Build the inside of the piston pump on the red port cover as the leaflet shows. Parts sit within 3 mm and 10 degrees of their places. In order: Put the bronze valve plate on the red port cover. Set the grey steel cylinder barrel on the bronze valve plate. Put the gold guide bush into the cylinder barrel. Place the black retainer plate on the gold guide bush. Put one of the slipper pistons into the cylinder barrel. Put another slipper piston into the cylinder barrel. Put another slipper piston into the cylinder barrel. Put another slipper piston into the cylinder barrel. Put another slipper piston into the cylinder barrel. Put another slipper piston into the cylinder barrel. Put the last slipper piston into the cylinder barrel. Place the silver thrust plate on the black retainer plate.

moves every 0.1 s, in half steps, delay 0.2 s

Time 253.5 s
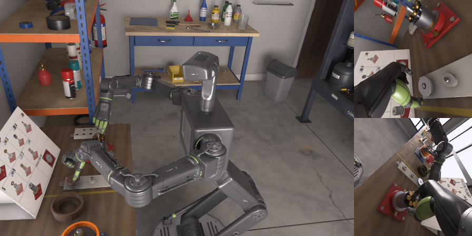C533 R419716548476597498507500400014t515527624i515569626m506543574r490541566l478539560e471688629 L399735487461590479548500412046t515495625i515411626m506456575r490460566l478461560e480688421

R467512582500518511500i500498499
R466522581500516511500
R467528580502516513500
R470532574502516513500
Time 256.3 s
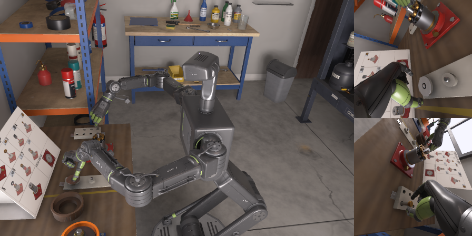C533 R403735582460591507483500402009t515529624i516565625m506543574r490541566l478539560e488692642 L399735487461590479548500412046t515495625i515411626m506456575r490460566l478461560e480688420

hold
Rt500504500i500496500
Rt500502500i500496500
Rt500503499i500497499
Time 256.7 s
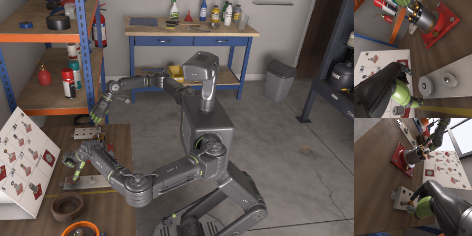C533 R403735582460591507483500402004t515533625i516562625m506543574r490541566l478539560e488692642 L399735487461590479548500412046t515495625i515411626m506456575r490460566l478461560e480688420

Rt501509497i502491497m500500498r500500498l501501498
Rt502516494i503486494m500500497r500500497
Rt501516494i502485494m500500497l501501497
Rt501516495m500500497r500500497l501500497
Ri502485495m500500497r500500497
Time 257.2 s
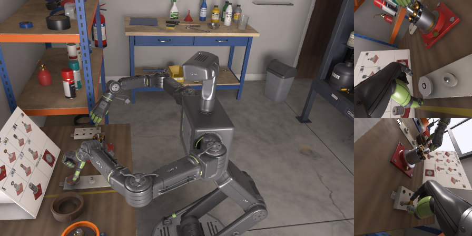C533 R403735582460591507483500402002t515534624i517560625m506543572r490541564l479540558e488692641 L399735487461590479548500412046t515495625i515411626m506456575r490460566l478461560e480688420

Rm500500497l500500498
Rm500500497r500500497l500500498
R501494499
R501480499m500500497r500501497l500501498
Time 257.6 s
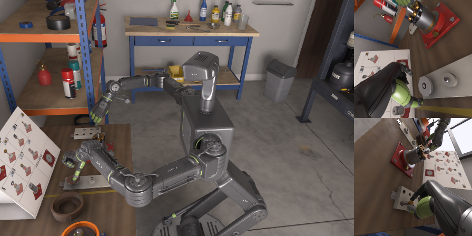C533 R403735582460591507483500402002t515535624i516560625m506544568r490541561l479540555e488692641 L399735487461590479548500412046t515495625i515411626m506456575r490460566l478461560e480688420

R503462497
R503440497t502516495m500500497r500501498l500501498e497484500
R504424496e491478497
R505414483500494500500m500501498r500501498l500501499
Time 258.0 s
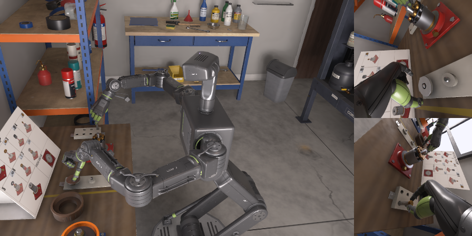C533 R403729582460591507483500402002t515535624i516560625m506544565r490541558l479541553e488690641 L399735487461590479548500412046t515495625i515411626m506456575r490460566l478461560e480688420

R508412466500486500500
R513428443500474500500
R520448425500466500500
R521458415500464500500
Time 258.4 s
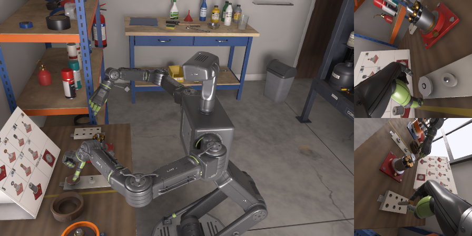C533 R404711577459591504490500400002t515535624i516560625m506545563r490542556l478542551e482686638 L399734487461590479548500412046t515495625i515411626m506456575r490460566l478461560e480688420

R521464412500462500500
R521472409500462500500e447490454
R521480406500462500500e448490450 Le499496501
R523490405500464500500e450496446
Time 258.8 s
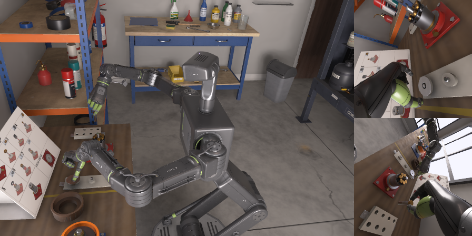C533 R409703558460591493519500402002t515535624i516560625m506545563r490542556l478542551e471685629 L399735487461590479548500412046t515495625i515411626m506456575r490460566l478461560e480687420

R523498408500466500500e451504444
R519498423499472499500e461502451
R513500446499480499500e473500465 Le499506501
R510500473
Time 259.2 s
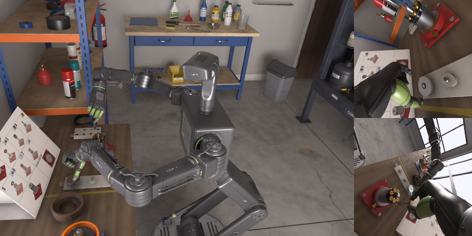C533 R413701538463591482545500410002t515535624i516560625m506545563r490542556l478542551e462684618 L399734487461590479548500412046t515495625i515411626m506456575r490460566l478461560e480687420

hold
hold
hold
hold
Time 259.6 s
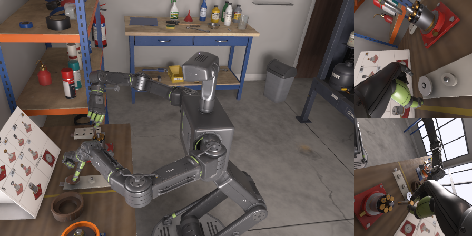C533 R415702533465591480550500413002t515535624i516560625m506545563r490542556l478542551e460684616 L399735487461590479548500412046t515495625i515411626m506456575r490460566l478461560e480688420

hold
Rt503515494r499501500
hold
hold
R501516501497500500500
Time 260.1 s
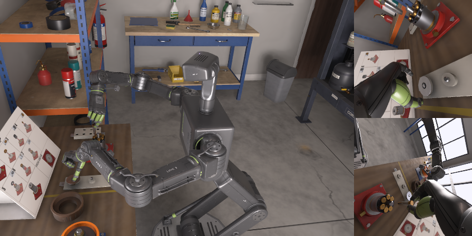C533 R415702533465591480550500413002t515535624i516560625m506545563r490543556l478542551e460684616 L399735487461590479548500412046t515495625i515411626m506456575r490460566l478461560e480688420

R500532506494500500500
R500532506494500500500
R503524503
R503520500
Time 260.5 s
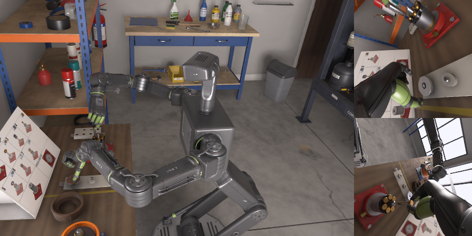C533 R414707533465591477550497413002t516535624i516560625m506545563r490543556l478542551e462688618 L399735487461590479548500412046t515495625i515411626m506456575r490460566l478461560e480688420

R503518500
R504516499
R503518497
R501516499
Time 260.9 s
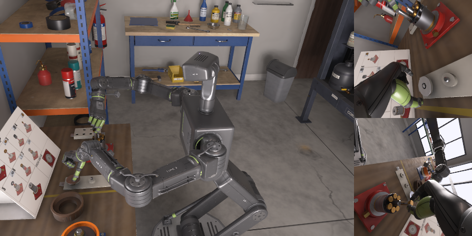C533 R414711534465591476550497413002t516535624i516560625m506545563r490543556l478542551e462690619 L399735487461590479548500412046t515495625i515411626m506456575r490460566l478461560e480688420

R501512499
R503508500
R503506500
hold
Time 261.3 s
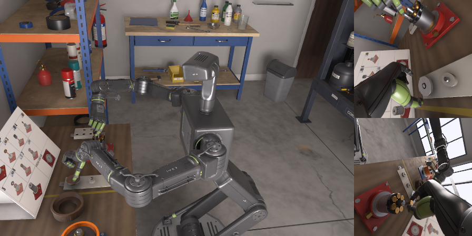C533 R414715534465591476550496413002t516535624i516560625m506545563r489543556l478542551e463692619 L399735487461590479548500412046t515495625i515411626m506456575r490460566l478461560e480688420

Rt498508498
hold
Rt497496503i499504503m500499511r501497510l501497508
hold
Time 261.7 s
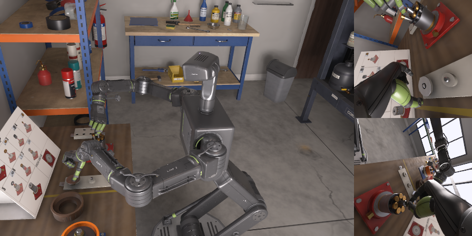C533 R415716534465591476550496413000t518542622i517553623m506545563r489543556l478542551e463692619 L399734487461590479548500412046t515495625i515411626m506456575r490460566l478461560e480688421

Rm500499506r500499505l500499504
Rt497495501i499503500m500500502r500500502l500500502
Rt497491501i499506500m500500502r500500501
Rt497489501i499509500
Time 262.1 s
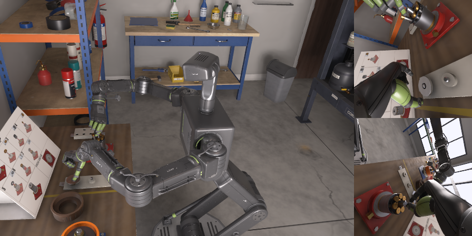C533 R415716534465591476550496413000t518540624i516557626m507543572r490540564l478539558e463692619 L399734487461590479548500412046t515495625i515411626m506456575r490460566l478461560e480688421

Rt498491500
hold
hold
hold
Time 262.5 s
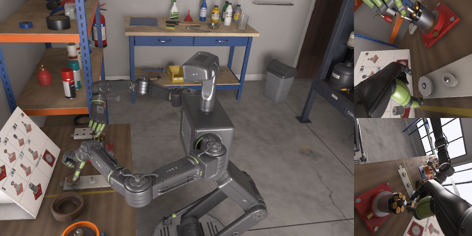C533 R414716534465591476550496413010t515529625i515565625m507543575r490540566l479539559e463692619 L399735487461590479548500412046t515495625i515411626m506456575r490460566l478461560e480688420

R503494500
R501478499
R501460499
R499466501503500494500
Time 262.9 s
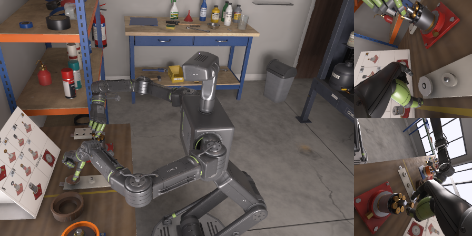C533 R414715534465591476550497413012t515527624i515565626m507543575r490540566l479539559e463691619 L399735487461590479548500412046t515495625i515411626m506456575r490460566l478461560e480688420

R496480504508498489500
R494490506513498487500
R493494507513500487500e484480476 Le499500501
R494498506510500487500e486480480
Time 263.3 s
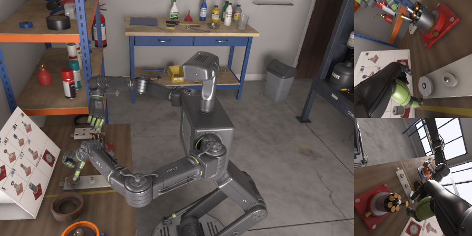C533 R413709535470593480550497414012t515527624i515565626m507543575r490540566l479539559e460688615 L399734487461590479548500412046t515495625i515411626m506456575r490460566l478461560e480688420

R497496506510500490500e487486482
R499496504507500493500
R499498501504500496500
hold
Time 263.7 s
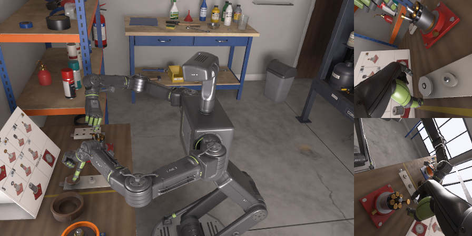C533 R412709537479597487550500414012t515527624i515565626m507543575r490540566l479539559e457685611 L399734487461590479548500412046t515495625i515411626m506456575r490460566l478461560e480687420

hold
R503496500
hold
hold
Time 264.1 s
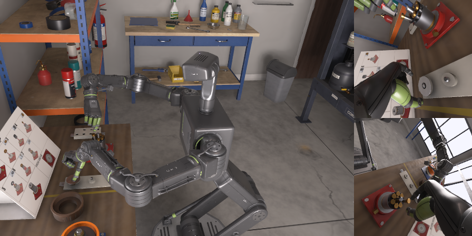C533 R412709537480597489550500414012t515527624i515565626m507543575r490540566l479539559e457684611 L399735487461590479548500412046t515495625i515411626m506456575r490460566l478461560e480687420

hold
R493508499501502499500
R486518500
R492518500
R501510499
